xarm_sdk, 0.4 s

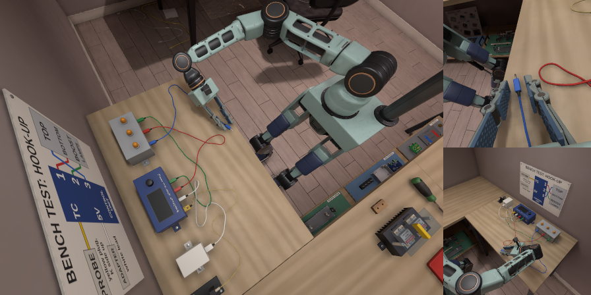R 408 -198 25, -24 74 -63, 95 30 -2, 30. Camera 682 101 744, -26 -28 -93, -84 54 7
arm.set_servo_cartesian([408.1, -198.4, 24.7, -178.4, -51.1, 106.0])
arm.set_gripper_position(185)

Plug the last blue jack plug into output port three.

arm.set_servo_cartesian([407.1, -196.0, 19.0, -178.5, -51.0, 105.9])
